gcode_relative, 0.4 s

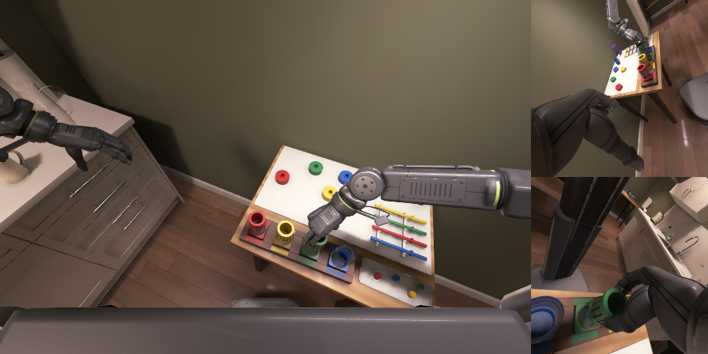R 313 -147 1007, 0 0 -100, -51 86 0, 43, tips 12 11 104, 20 66 105, 5 67 105, -8 35 47, -18 35 43. L 437 391 1168, 0 1 -100, -26 97 1, 81, tips 13 10 103, 18 -89 104, 3 -90 105, -11 -90 102, -24 -88 86. Base. Head 0 55. Camera 125 1 1560, 57 0 -82, 0 -100 0

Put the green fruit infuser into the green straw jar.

T1 G91 G1 X-0.9 Y-0.6 Z-19.0 A-0.5 B0.2 C0.0 S27.8
